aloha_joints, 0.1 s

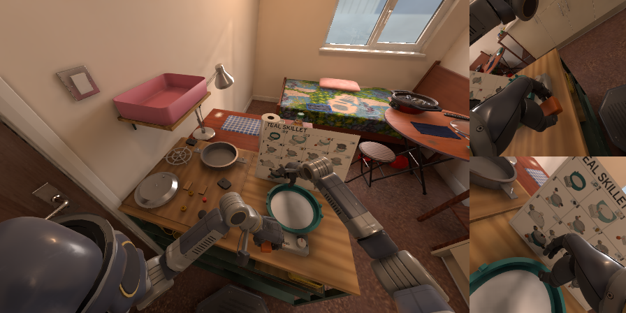R joints 24 51 -64 75 32 -65 22, 612 -83 90, 0 0 -100, 96 29 0, 34, tips 15 23 124, 24 71 125, 6 72 125, -10 41 66, -21 39 60. L joints 40 12 -76 115 33 -86 -30, 315 -28 85, 0 0 -100, -23 97 0, 30, tips 15 -21 124, 24 -67 125, 6 -66 125, -10 -42 57, -22 -42 51. Torso joints 610. Base. Camera 112 24 675, 69 21 -69, 30 -96 0
[0.695, 0.213, -1.326, 2.009, 0.582, -1.493, -0.529, 0.32, 0.015, -0.021, 0.124, 0.024, -0.067, 0.125, 0.006, -0.066, 0.125, -0.010, -0.042, 0.057, -0.022, -0.042, 0.051, 0.421, 0.897, -1.122, 1.302, 0.557, -1.129, 0.392, 0.35, 0.015, 0.023, 0.124, 0.024, 0.071, 0.125, 0.006, 0.072, 0.125, -0.010, 0.041, 0.066, -0.021, 0.039, 0.060, 0.610, 0.000, 0.000, 0.000]

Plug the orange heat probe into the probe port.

[0.488, 0.305, -1.328, 1.964, 0.616, -1.427, -0.439, 0.16, 0.018, -0.047, 0.117, 0.022, -0.054, 0.121, 0.005, -0.054, 0.120, -0.010, -0.042, 0.056, -0.022, -0.042, 0.051, 0.425, 0.896, -1.122, 1.306, 0.558, -1.130, 0.390, 0.35, 0.015, 0.022, 0.124, 0.024, 0.071, 0.125, 0.006, 0.072, 0.125, -0.010, 0.041, 0.066, -0.021, 0.039, 0.060, 0.610, 0.000, 0.000, 0.000]
